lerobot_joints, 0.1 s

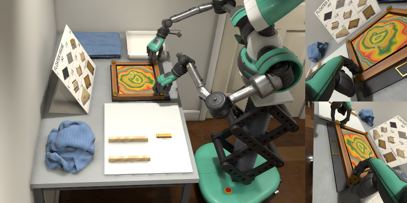R joints 74 83 -85 95 113 -44 -48, 480 -380 49, -1 0 -100, 70 72 -1, 31, tips 15 24 124, 24 70 125, 6 70 126, -10 40 66, -22 39 59. L joints 67 11 -81 96 24 -89 81, 484 -86 50, 0 -1 -100, -100 -3 0, 30, tips 15 -24 124, 24 -70 125, 6 -69 125, -10 -40 66, -22 -39 59. Torso joints 235. Base. Camera 820 1509 1300, -14 -76 -63, -99 12 7
{"right_j1.pos": 73.8, "right_j2.pos": 82.7, "right_j3.pos": -84.5, "right_j4.pos": 95.2, "right_j5.pos": 113.1, "right_j6.pos": -43.9, "right_j7.pos": -48.1, "right_grip.pos": 32, "right_thumb_x.pos": 14.9, "right_thumb_y.pos": 23.7, "right_thumb_z.pos": 124.4, "right_index_x.pos": 23.6, "right_index_y.pos": 69.5, "right_index_z.pos": 125.5, "right_middle_x.pos": 6.1, "right_middle_y.pos": 69.7, "right_middle_z.pos": 125.6, "right_ring_x.pos": -10.2, "right_ring_y.pos": 39.5, "right_ring_z.pos": 65.9, "right_little_x.pos": -21.7, "right_little_y.pos": 39.1, "right_little_z.pos": 59.4, "left_j1.pos": 67.2, "left_j2.pos": 11.2, "left_j3.pos": -80.8, "left_j4.pos": 96.1, "left_j5.pos": 23.8, "left_j6.pos": -89.2, "left_j7.pos": 81.3, "left_grip.pos": 32, "left_thumb_x.pos": 15.2, "left_thumb_y.pos": -24.4, "left_thumb_z.pos": 124.1, "left_index_x.pos": 23.5, "left_index_y.pos": -70.3, "left_index_z.pos": 124.9, "left_middle_x.pos": 6.4, "left_middle_y.pos": -69.4, "left_middle_z.pos": 125.4, "left_ring_x.pos": -10.2, "left_ring_y.pos": -40.0, "left_ring_z.pos": 65.8, "left_little_x.pos": -21.7, "left_little_y.pos": -39.3, "left_little_z.pos": 59.3, "t1.pos": 235.1, "forward.pos": 0.0, "left.pos": 0.0, "turn_left.pos": 0.0}

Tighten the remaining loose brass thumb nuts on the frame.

{"right_j1.pos": 78.2, "right_j2.pos": 76.3, "right_j3.pos": -87.5, "right_j4.pos": 84.3, "right_j5.pos": 124.4, "right_j6.pos": -58.4, "right_j7.pos": -74.8, "right_grip.pos": 22, "right_thumb_x.pos": 14.8, "right_thumb_y.pos": 28.4, "right_thumb_z.pos": 124.4, "right_index_x.pos": 23.6, "right_index_y.pos": 65.1, "right_index_z.pos": 125.5, "right_middle_x.pos": 6.1, "right_middle_y.pos": 64.3, "right_middle_z.pos": 125.6, "right_ring_x.pos": -10.4, "right_ring_y.pos": 39.6, "right_ring_z.pos": 66.3, "right_little_x.pos": -21.6, "right_little_y.pos": 39.1, "right_little_z.pos": 59.6, "left_j1.pos": 65.5, "left_j2.pos": 3.1, "left_j3.pos": -78.8, "left_j4.pos": 88.3, "left_j5.pos": 20.1, "left_j6.pos": -102.7, "left_j7.pos": 96.6, "left_grip.pos": 24, "left_thumb_x.pos": 15.2, "left_thumb_y.pos": -28.2, "left_thumb_z.pos": 124.1, "left_index_x.pos": 23.5, "left_index_y.pos": -67.2, "left_index_z.pos": 124.9, "left_middle_x.pos": 6.5, "left_middle_y.pos": -65.0, "left_middle_z.pos": 125.4, "left_ring_x.pos": -10.2, "left_ring_y.pos": -40.0, "left_ring_z.pos": 65.9, "left_little_x.pos": -21.5, "left_little_y.pos": -39.3, "left_little_z.pos": 59.4, "t1.pos": 234.6, "forward.pos": 0.0, "left.pos": 0.0, "turn_left.pos": 0.0}
